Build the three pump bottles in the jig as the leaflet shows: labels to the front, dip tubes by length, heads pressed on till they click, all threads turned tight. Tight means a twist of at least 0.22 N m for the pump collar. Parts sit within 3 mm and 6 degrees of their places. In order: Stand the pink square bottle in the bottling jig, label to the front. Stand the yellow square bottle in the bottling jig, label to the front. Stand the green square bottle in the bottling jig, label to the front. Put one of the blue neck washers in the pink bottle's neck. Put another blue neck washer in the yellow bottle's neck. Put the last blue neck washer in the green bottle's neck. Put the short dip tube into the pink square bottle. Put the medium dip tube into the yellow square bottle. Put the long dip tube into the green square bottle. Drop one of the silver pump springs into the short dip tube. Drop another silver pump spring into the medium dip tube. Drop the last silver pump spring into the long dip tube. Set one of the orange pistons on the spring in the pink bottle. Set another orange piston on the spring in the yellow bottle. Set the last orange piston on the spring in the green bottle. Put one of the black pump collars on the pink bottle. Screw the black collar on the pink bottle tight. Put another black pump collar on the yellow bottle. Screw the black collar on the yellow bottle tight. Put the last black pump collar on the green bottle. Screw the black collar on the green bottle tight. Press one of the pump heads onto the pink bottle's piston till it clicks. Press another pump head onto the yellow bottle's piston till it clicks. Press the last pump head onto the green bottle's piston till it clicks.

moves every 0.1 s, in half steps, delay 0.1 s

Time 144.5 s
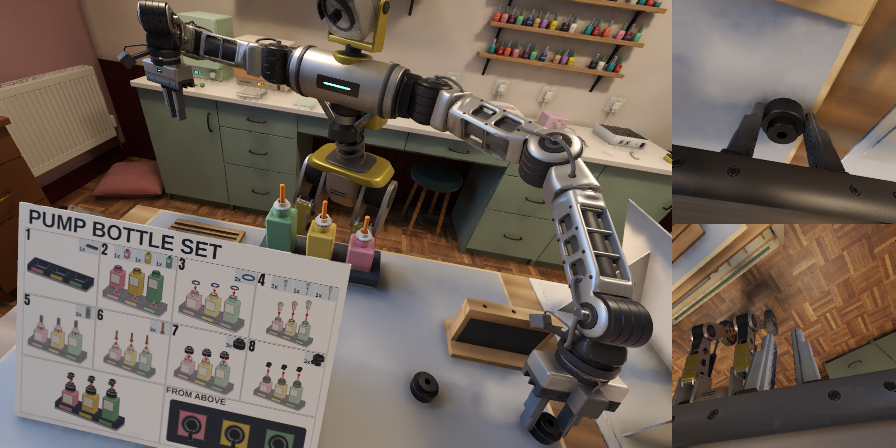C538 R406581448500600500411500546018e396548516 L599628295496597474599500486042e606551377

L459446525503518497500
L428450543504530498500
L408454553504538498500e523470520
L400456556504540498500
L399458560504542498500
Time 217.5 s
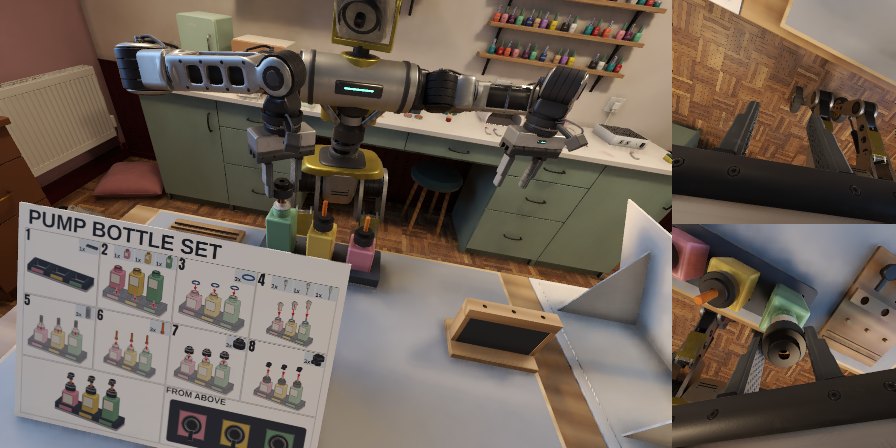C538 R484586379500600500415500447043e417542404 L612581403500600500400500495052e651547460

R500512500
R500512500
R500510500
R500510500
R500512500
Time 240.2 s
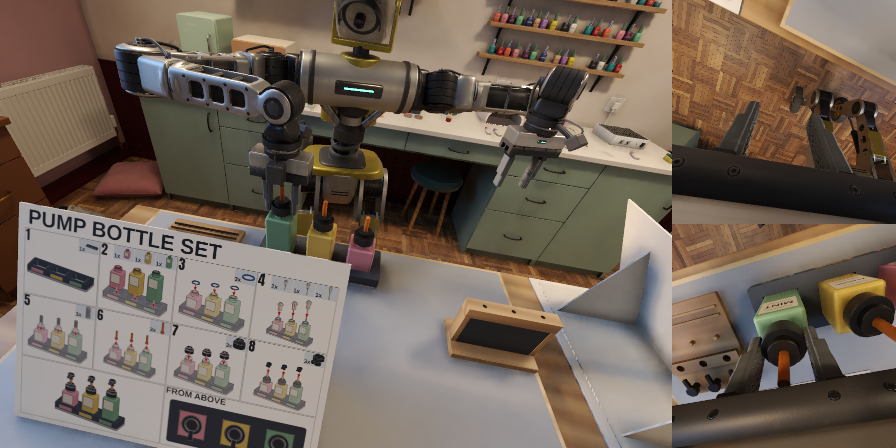C538 R484597379500600500593500463043e417542405 L612581403500600500400500495052e651548460

R501500498500594500500
R500500500500570500500
R500500500500554500500
R500500500500548500500e499494502
R500500500500540500504
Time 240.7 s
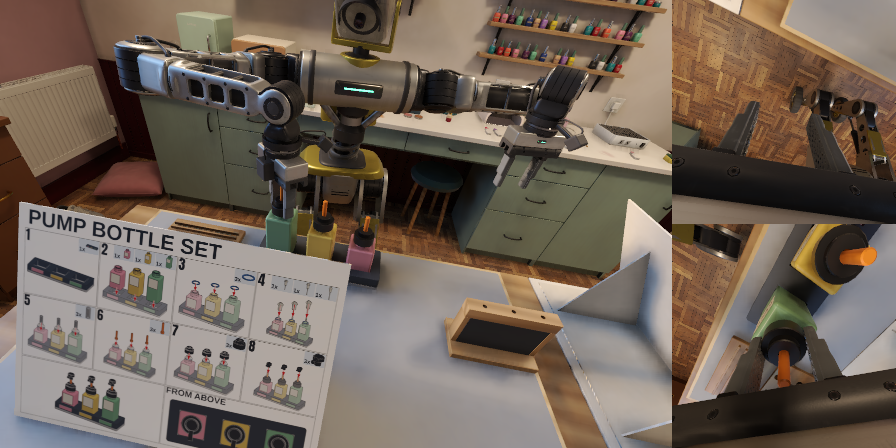C538 R484597378500600500554500416042e417541405 L612581403500600500400500495052e651548460

hold
hold
hold
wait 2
R500500500500506500510
hold
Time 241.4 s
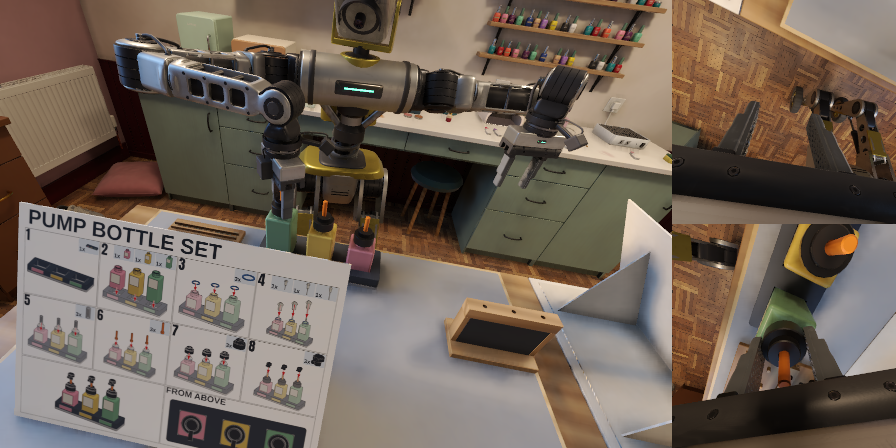C538 R484597379500600500547500412042e417541405 L612581403500600500400500495052e651548460

hold
hold
hold
hold
R500478500
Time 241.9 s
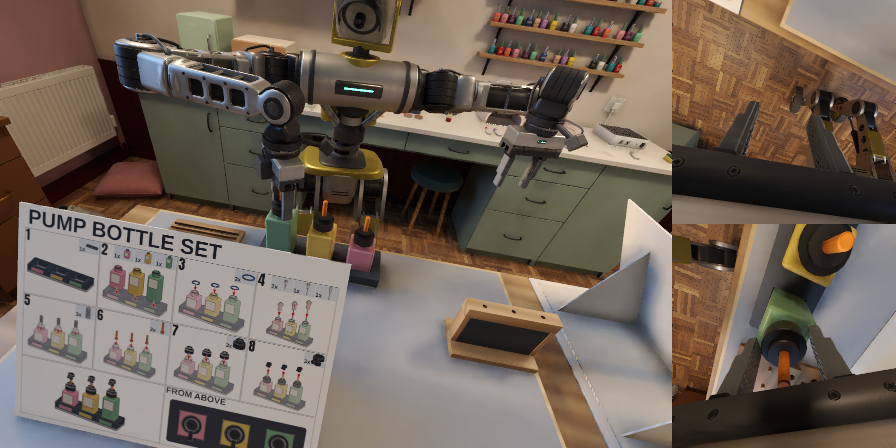C538 R484597379500600500545500411052e417541405 L612581403500600500400500495052e651548460

R500452500
R500422500
R498410496500492500488
R489440485500458500500
R480482474500422500500e496498505
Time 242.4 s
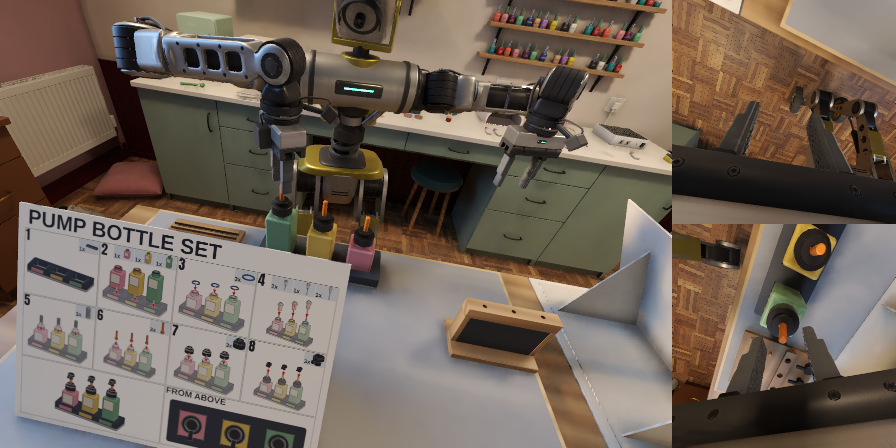C538 R483579377500600500556500417040e417534406 L612581403500600500400500495052e651548460

R472512468500406500500
R471526466499402502500
R472532468499400502500
R474530466500400500500
R472530468500402500500
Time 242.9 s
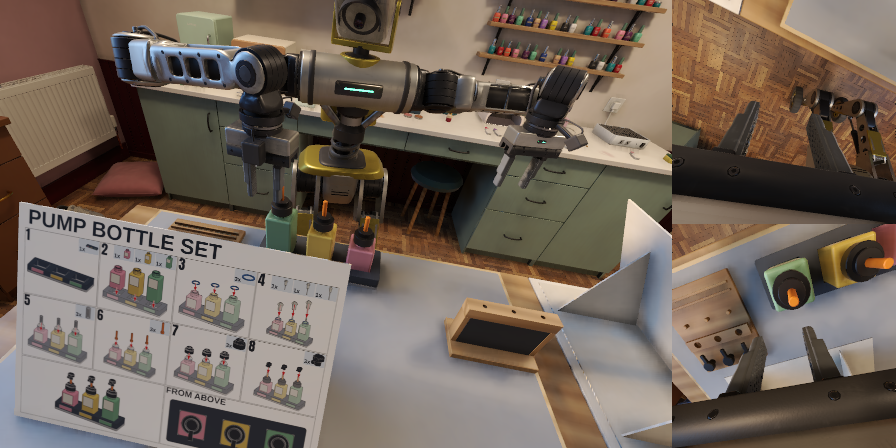C538 R476585368500600500600500495040e415540406 L612581403500600500400500495052e651548460

R471530469500402500500
R470530471500400500500e493512505
R468530472500400500500
R469530475500400500500
R467530477498400499500
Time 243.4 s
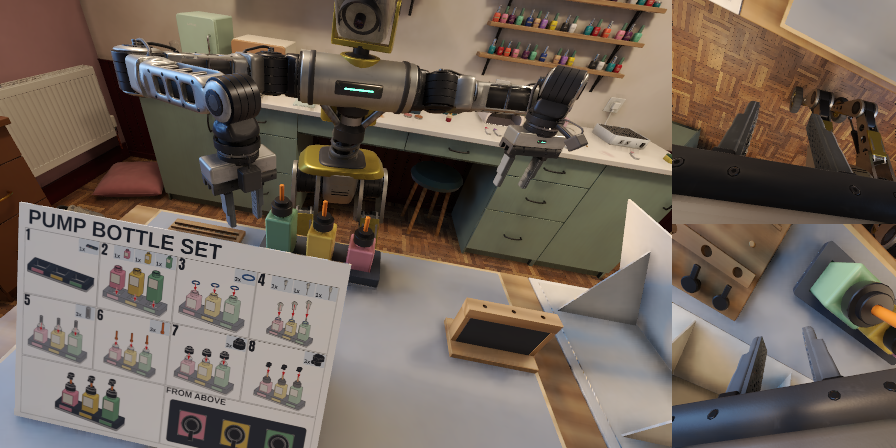C538 R467594360500600501564500577040e413545407 L612581403500600500400500495052e651548460

R463528478498402499500
R462530480499402502500
R462530483499400502500
R462530485500400500500e489504512
R461530487500400500500
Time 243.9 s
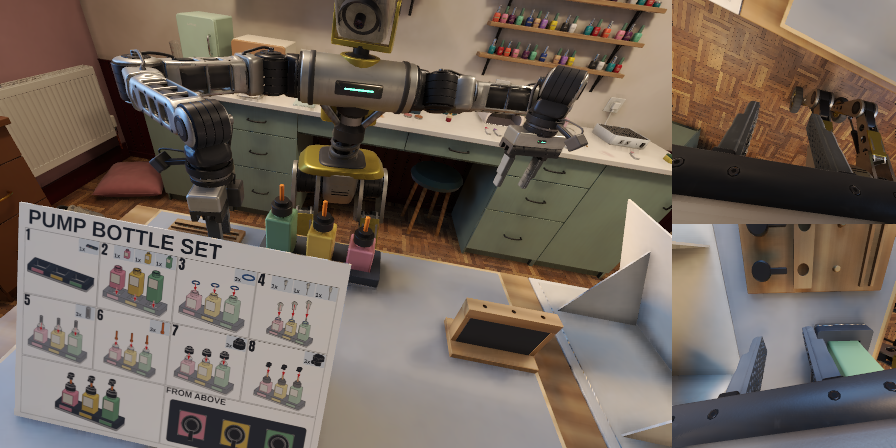C538 R457602355500600500476500597040e411548410 L612582403500600500400500495052e651548460

R461528487500400500500
R459528486500402500500
R459530486500402500500
R462538488500406500500
R465544491500416500500
